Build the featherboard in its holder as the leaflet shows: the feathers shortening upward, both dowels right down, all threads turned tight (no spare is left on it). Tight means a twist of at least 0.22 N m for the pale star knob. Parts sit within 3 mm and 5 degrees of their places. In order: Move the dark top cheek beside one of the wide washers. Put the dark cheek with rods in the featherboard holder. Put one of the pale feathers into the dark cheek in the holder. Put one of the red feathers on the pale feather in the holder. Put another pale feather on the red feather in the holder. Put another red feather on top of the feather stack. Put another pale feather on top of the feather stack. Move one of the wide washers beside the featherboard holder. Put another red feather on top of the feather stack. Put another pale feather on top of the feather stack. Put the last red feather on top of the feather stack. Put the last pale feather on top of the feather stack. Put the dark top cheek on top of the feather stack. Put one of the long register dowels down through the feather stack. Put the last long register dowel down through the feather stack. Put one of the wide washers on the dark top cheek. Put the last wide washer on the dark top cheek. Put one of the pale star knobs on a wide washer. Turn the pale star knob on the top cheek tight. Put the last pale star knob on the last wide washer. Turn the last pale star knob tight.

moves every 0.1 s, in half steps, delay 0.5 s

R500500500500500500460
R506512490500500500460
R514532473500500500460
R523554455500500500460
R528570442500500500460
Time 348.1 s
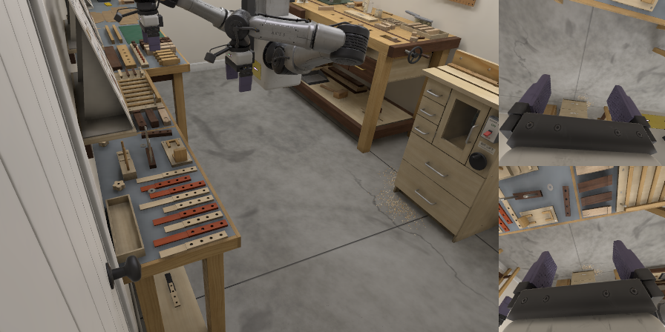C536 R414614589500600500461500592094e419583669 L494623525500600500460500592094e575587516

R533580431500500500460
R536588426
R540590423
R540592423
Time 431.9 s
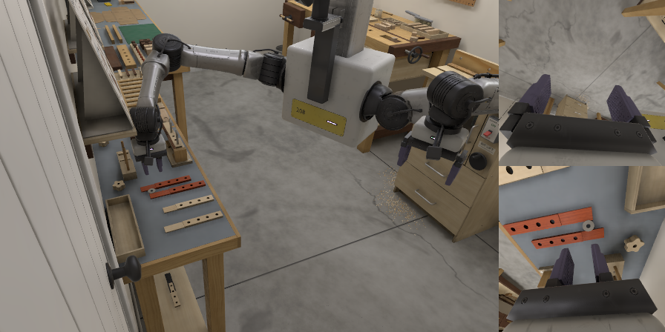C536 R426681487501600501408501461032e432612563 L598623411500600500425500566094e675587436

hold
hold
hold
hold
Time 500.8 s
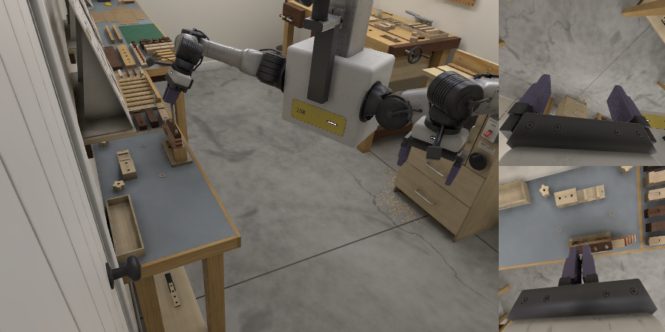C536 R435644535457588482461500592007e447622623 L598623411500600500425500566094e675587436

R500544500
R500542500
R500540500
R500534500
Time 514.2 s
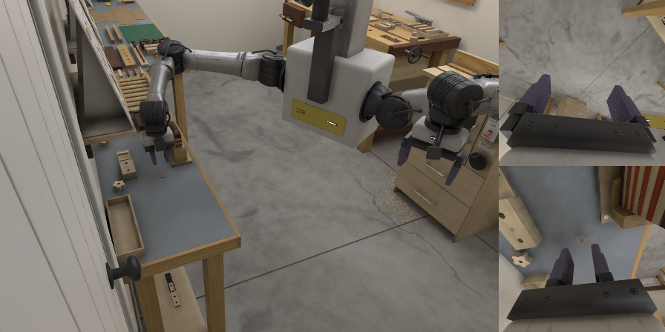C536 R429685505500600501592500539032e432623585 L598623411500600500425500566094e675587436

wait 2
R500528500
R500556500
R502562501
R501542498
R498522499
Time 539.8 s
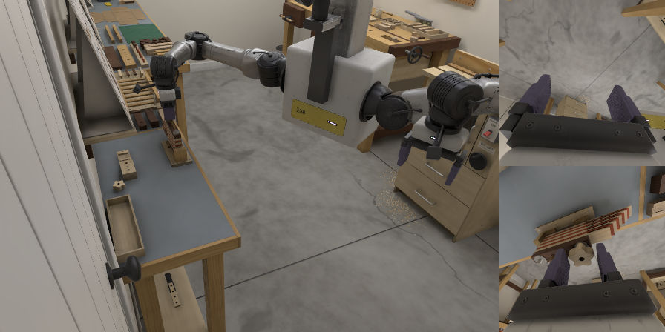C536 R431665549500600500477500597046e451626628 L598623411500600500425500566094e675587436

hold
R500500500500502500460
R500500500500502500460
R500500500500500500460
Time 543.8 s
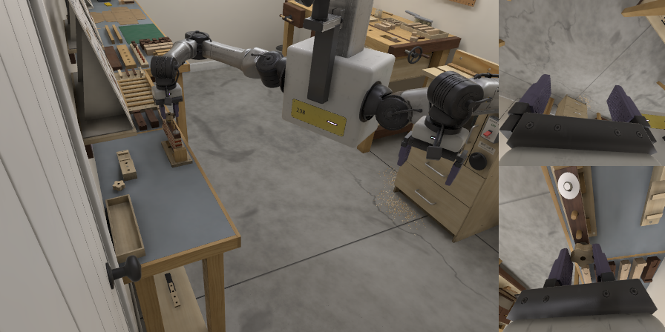C536 R432665549500600500405500470035e451625629 L598623411500600500425500566094e675587436

R500500500500500500511
hold
hold
hold
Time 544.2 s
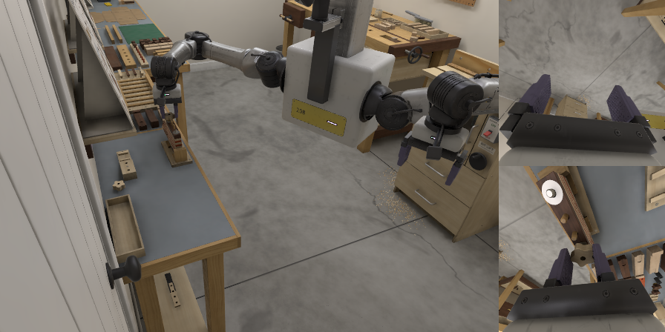C536 R432665549500600500401500484035e451626629 L598623411500600500425500566094e675587436

hold
hold
R500500500500492500500
R498500499500452500500
R496500499500408500500
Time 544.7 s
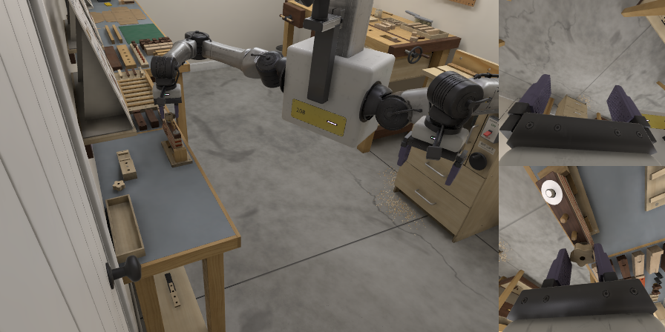C536 R432665549500600500401500484044e451625629 L598623411500600500425500566094e675587436

R498500499500382500500
R500500500500378500500
R499500502500376500500
R499500502500376500500
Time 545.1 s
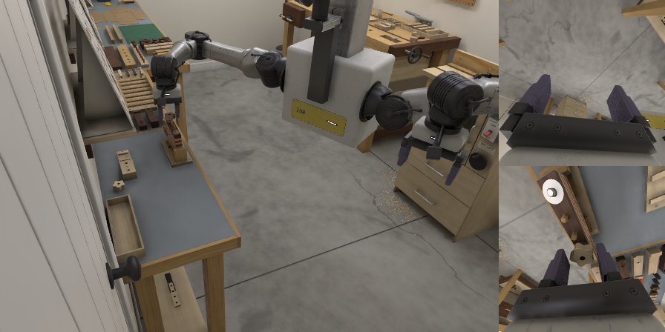C536 R432665549500600500402500482046e451625629 L598623411500600500425500566094e675587436

R500500500500376500500
R500500500499376502500
R500500500499378502500
R500500500500378500500
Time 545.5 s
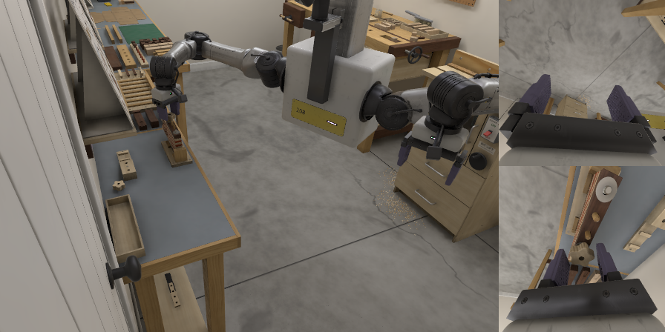C536 R431665549500600500439500421046e451626628 L598623411500600500425500566094e675587436

R500500500500376500500
R500500500500376500500
R500500500500378500500
R500500500500378500500
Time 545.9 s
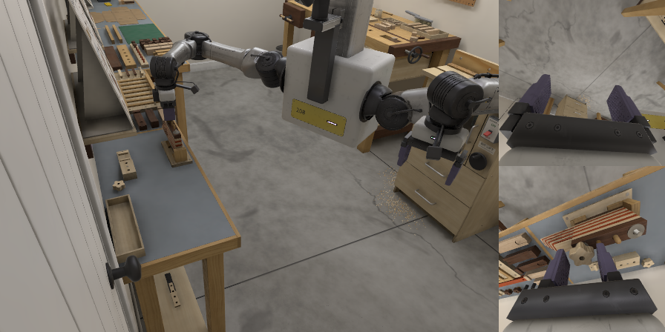C536 R431665549500600500522500403046e451626628 L598623411500600500425500566094e675587436

R500500500500378500500
R500500500500376500500
R500500500500376500500
R500500500500376500500
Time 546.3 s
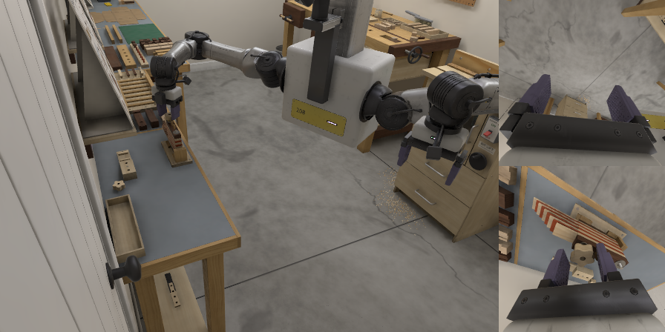C536 R431665549500600500593500464046e451625628 L598623411500600500425500566094e675587436

R500500500500378500500
R500500500500378500500
R500500500500378500500
R500500500500376500500
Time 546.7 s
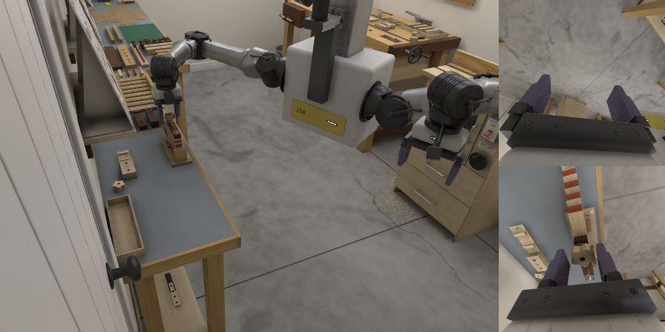C536 R431665549500600500588500548046e451625628 L598623411500600500425500566094e675587436

R500500500500376500500
R500500500500376500500
R498500499500378500500
R497500501500386500500
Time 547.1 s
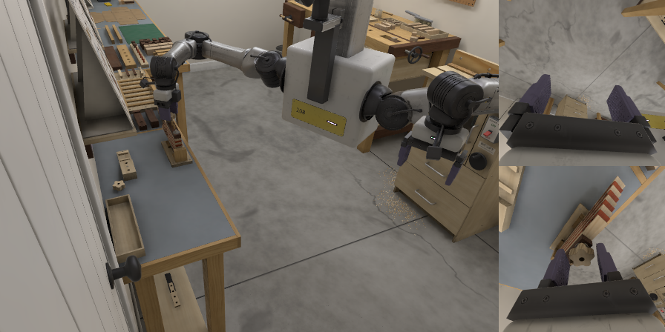C536 R431665549500600500520500598046e451625629 L598623411500600500425500566094e675587436

R497500501500426500500
R497500501500470500500
R500500500
hold
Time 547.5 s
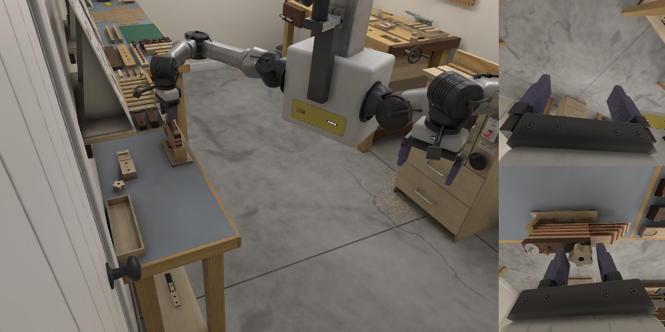C536 R431665549500600500438500578046e451625629 L598623411500600500425500566094e675587436

R500500500500500500460
R500500500500500500460
R500500500500500500460
hold
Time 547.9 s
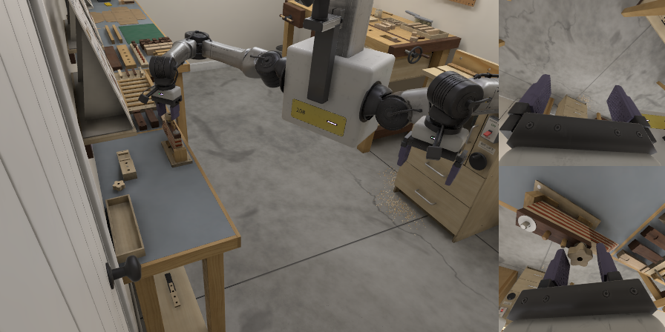C536 R431665549501600500410501544046e451625629 L598623411500600500425500566094e675587436

R500500500500500500460
R500500500500502500464
R499500502500508500500
R499500502500548500500
R499500502500592500500
R499500502502618501500
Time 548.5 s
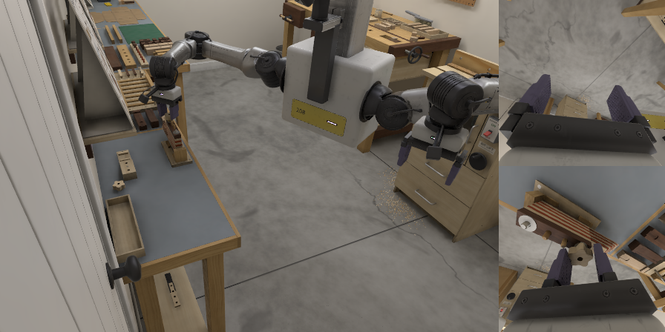C536 R431665549501600500410501544036e451625629 L598623411500600500425500566094e675587436

R502500501502622501500
R502500501500624500500
R502500501499624502500
R500500500500624500500
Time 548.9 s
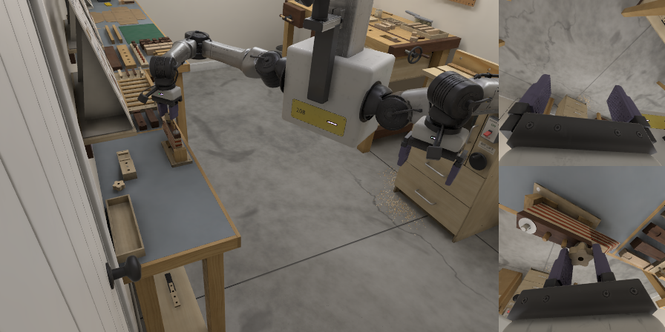C536 R431665549501600500417501555035e451625629 L598623411500600500425500566094e675587436

R500500500500622500500
R500500500500622500500
R500500500499622502500
R500500500499624502500
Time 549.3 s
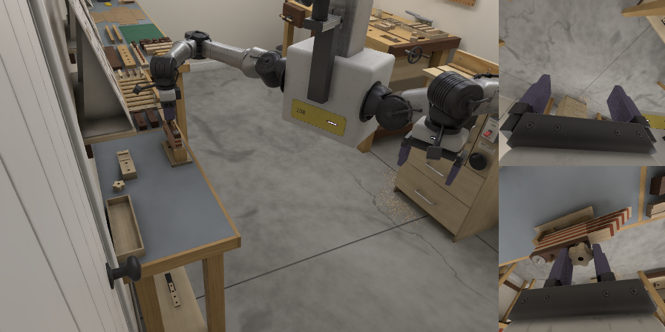C536 R431665550500600500475500597035e451625629 L598623411500600500425500566094e675587436

R500500500500624500500
R499500497500624500500
R499500497500624500500
R498500499500622500500
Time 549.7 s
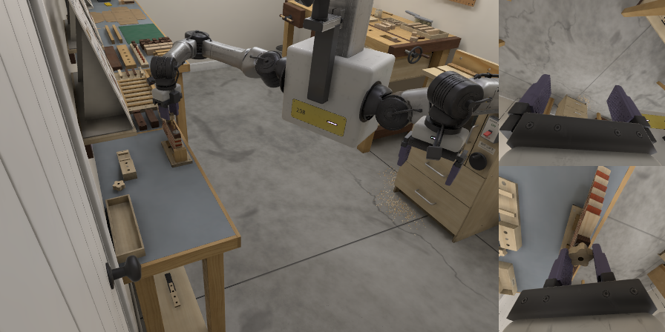C536 R432665549500600500567500575035e451625629 L598623411500600500425500566094e675587436

R498500499499622502500
R498500499500624500500
R498500499502624501500
R498500499500624500500
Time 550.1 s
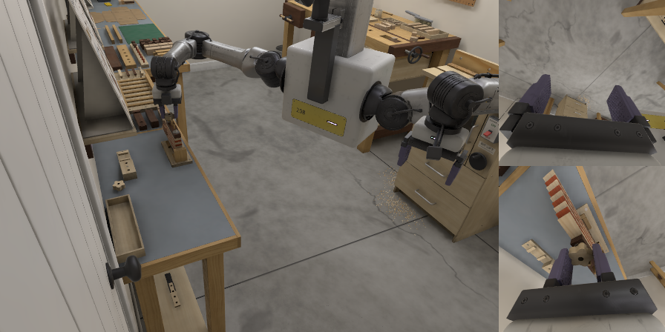C536 R432665549500600500600500497035e451625628 L598623411500600500425500566094e675587436

R497500501500622500500
R497500501500622500500
R497500501502624501500
R497500501502624501500
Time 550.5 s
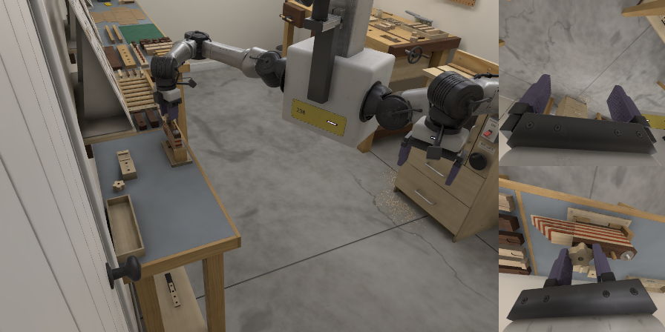C536 R432665549500600500562500422035e451625628 L598623411500600500425500566094e675587436

R497500501500624500500
R497500501500622500500
R497500501500614500500
R499500502500576500500
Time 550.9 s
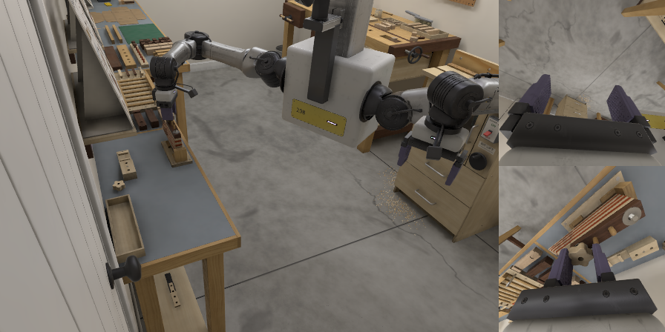C536 R431665549500600500491500400035e451625628 L598623411500600500425500566094e675587436

hold
hold
hold
R498500499500500500511
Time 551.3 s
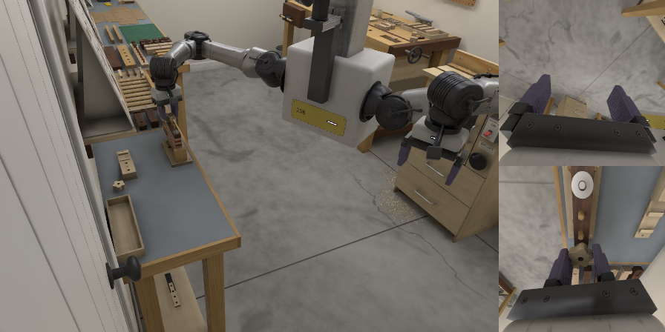C536 R431665549500600500412500452035e451625628 L598623411500600500425500566094e675587436

hold
hold
hold
hold
hold
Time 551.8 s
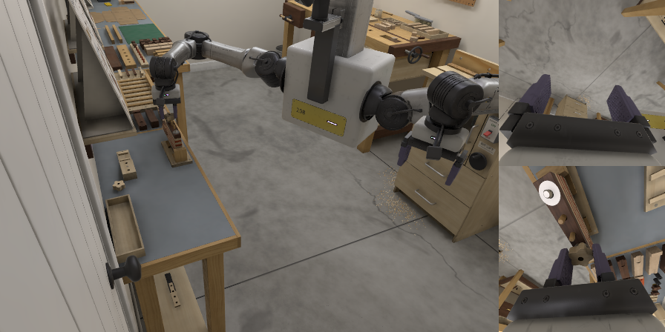C536 R431665549500600500401500483035e451625628 L598623411500600500425500566094e675587436

R502500501500474500500
R504500501500428500500
R504500501500392500500
R502500501500380500500
R500500500500378500500
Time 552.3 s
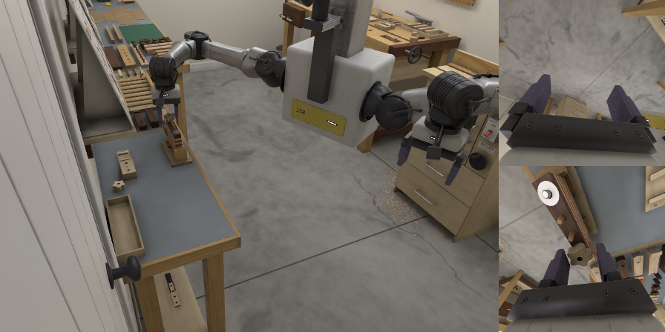C536 R431665549500600500401500483046e451625628 L598623411500600500425500566094e675587436

R500500500500376500500
R500500500500376500500
R500500500500378500500
R500500500500378500500
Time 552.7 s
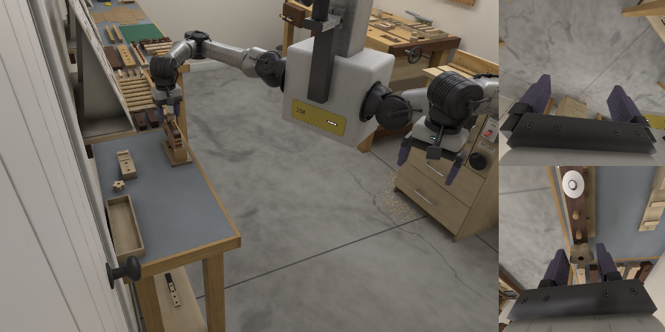C536 R431665549500600500417500444046e451625628 L598623411500600500425500566094e675587436

R500500500500376500500
R500500500498376499500
R500500500498378499500
R500498500500378500500
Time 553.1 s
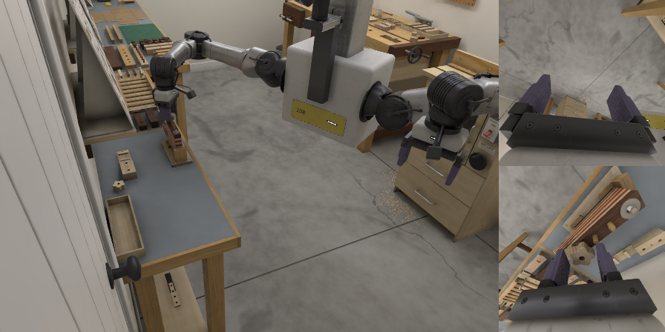C536 R431665549500600500479500402046e451625628 L598623411500600500425500566094e675587436

R500500500500376500500
R500500500500376500500
R500500500500378500500
R500500500500378500500
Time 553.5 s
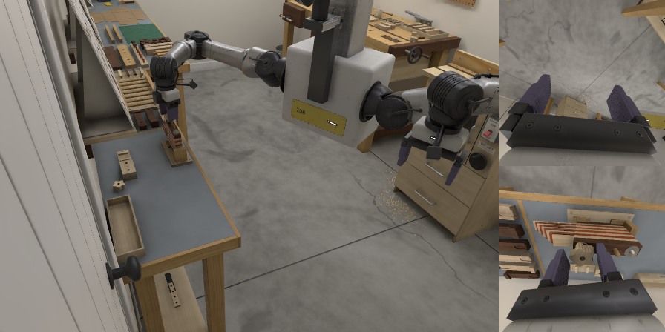C536 R431665549500600501561500421046e451625628 L598623411500600500425500566094e675587436

R500500500500376500500
R500500500500376500500
R500500500500378500500
R500500500500378500500
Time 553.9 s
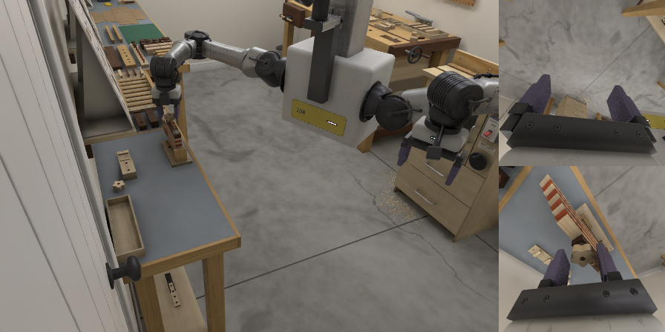C536 R431665549500600500600500507046e451625628 L598623411500600500425500566094e675587436

R500500500500376500500
R500500500500376500500
R500500500500378500500
R500500500500378500500
